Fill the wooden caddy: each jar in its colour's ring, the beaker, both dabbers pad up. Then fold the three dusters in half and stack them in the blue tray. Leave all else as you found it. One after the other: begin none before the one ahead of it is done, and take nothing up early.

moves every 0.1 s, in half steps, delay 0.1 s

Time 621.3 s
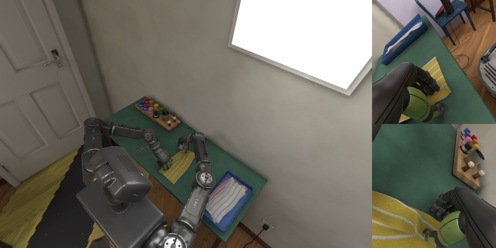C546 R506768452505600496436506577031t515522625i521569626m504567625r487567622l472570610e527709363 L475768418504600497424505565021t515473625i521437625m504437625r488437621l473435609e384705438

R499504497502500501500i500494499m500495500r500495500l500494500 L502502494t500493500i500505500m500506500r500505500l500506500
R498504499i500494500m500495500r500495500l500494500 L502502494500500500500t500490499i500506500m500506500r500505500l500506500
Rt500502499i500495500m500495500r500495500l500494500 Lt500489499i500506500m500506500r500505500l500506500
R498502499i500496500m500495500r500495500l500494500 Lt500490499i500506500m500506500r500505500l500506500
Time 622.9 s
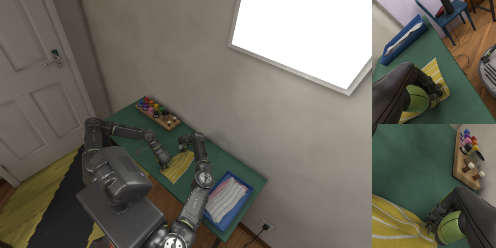C546 R505768453504600496436505577000t515534623i522546624m505547624r487547622l472549609e526710364 L476768417504600497424505565000t515449622i525452625m504452625r488453622l472451610e385706438

R502498496t503522492m500493498 L499498497t503484491i495510495m501507496
L499496497t503485493i495509496
R502496496t503520493i499487494m500494497 L501494498t503486493m501507497
R502494496 L501494498t503487494
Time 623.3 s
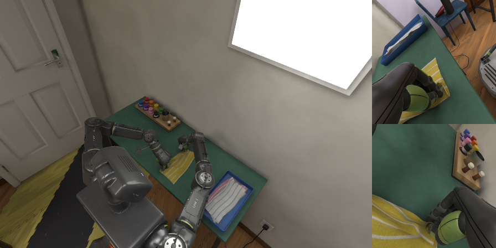C546 R505768453504600496436505577000t514534623i520547625m505546625r487547622l472549609e527709363 L476767417504600497424505565000t514448621i522451625m504452625r488453622l472451610e385705438

R502492496i499488494 L501492498
R499490497i497488495 L501490498m500507496
R499490497 L499490497
R499490497 L500492496t503488493
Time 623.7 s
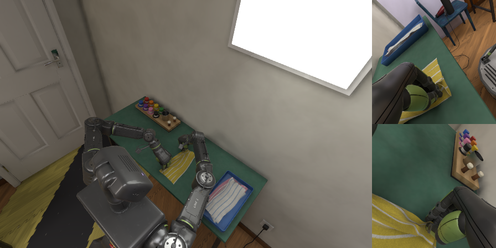C546 R505767453504600496436505577000t515535623i523547624m504546625r487547622l472549609e527709363 L476766418504600497424505565000t514448621i522451625m503452625r488453622l472451610e384705438

R502488496i496490495 L502490496t504488494
R502486496 L501488498t504488494m502506497
R499486497 L501488498
R499486497i497489495 L499486497
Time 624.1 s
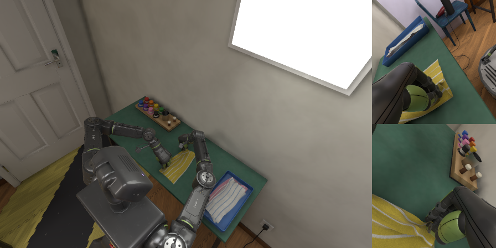C546 R505765453504600496436505577000t514535623i522547625m504546625r487547622l472549609e528708363 L476764417504600497424505565000t514448621i522451625m503452625r488453622l472451610e384704438

R499484497 L499484497
R500484496 L501484498
R500484496m501495497 L501484498
R502484496 L502484496t502504502i499501499m501499499r500496500l500496500
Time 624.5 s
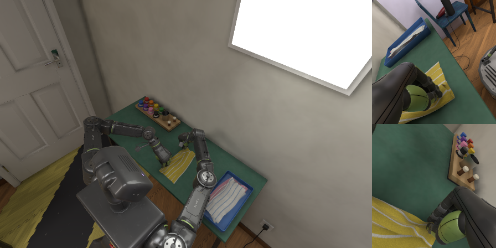C546 R505762453504600496436505577000t513535623i517548625m504546625r487547622l472549609e529707363 L476761418504600497424505565000t514448621i522451625m503452626r488453622l472451610e384704438

R499484497 L500486496t500508502i500499501m500498500
R499486497i502487495 L499488497t500508502m500498500
R500490496 Lt499507501r500499500
Rt504519493 L501494498i501500500
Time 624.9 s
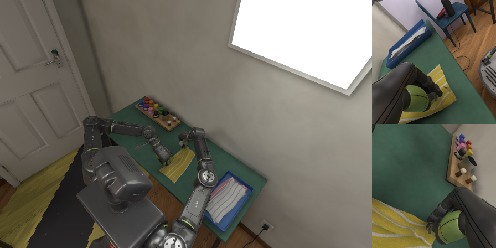C546 R505759453504600496436505577000t514535623i519547624m505546625r487547622l472549609e529705363 L476759417504600497424505565000t514449621i523449626m503451625r488449622l472448610e384703438

Lt499506500i501500500
hold
Lt498506501m499498501
Lt498505501i501498501
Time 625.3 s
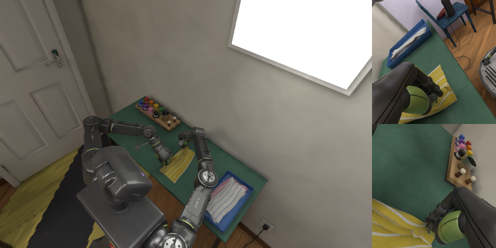C546 R505759453504600496436505577000t514534623i521546624m505546625r487547622l472549609e529705363 L476759417504600497424505565000t514451619i524450625m503452624r488449622l472447610e384703438

Lt497505501
hold
Lt497505501
Lt497505501
hold
Lt497505501i501498501
Lt497505501
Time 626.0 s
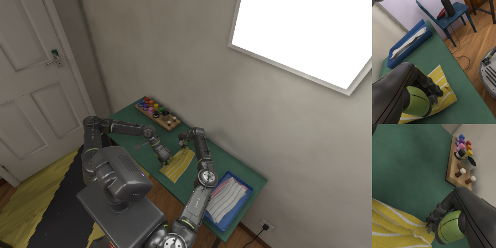C546 R505759453504600496436505577000t514534623i521546624m505546625r487547622l472549609e529705363 L476759417504600497424505565000t514452619i525449626m503452624r488449622l472447610e384703438

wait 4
Lm500498501
hold
Lt496503501
Li499501500
hold
hold
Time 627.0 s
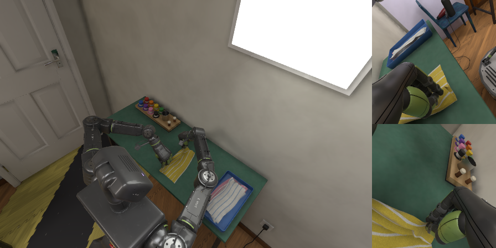C546 R505759453504600496436505577000t514535623i521546624m505546625r487547622l472549609e529705363 L476759417504600497424505565000t514453619i525448626m503452625r488449622l472447610e384703438

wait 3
Li500501500
Lt496503501
hold
Lm500499500
hold
Li499501499
hold
Li499501500
Li499501500
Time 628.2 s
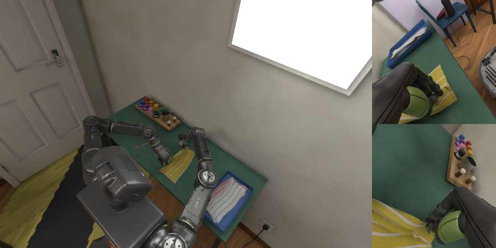C546 R505759453504600496436505577000t514535623i521546624m505546625r487547622l472549609e529705363 L476759417504600497424505565000t514453619i524449626m503452624r488449622l472447610e384703438

hold
Li499502499
hold
R499494497 Lt496505502i500500501m499497501r500498500l500498500
R499490497 L498496499t496514503i501492502m500489502r500491500l499492500
